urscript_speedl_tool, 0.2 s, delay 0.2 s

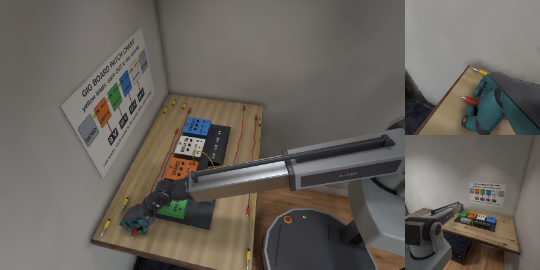R -270 893 343, -8 92 -38, -98 0 21, 8, tips 18 29 104, 18 67 106, 7 37 87, -8 31 79, -19 32 71. Base. Camera 902, -1 72 69, 100 1 0

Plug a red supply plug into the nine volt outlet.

speedl(in_tool([0.000, 0.000, 0.008, 0.00, 0.00, 0.00]), a=5)
rq_move(240)
set_thumb([0.001, 0.011, -0.003])
set_index([0.002, -0.008, -0.002])
set_middle([0.000, 0.000, 0.000])
set_ring([0.000, 0.000, 0.000])
set_little([0.000, 0.000, 0.000])
set_base([0.000, 0.000, 0.00])
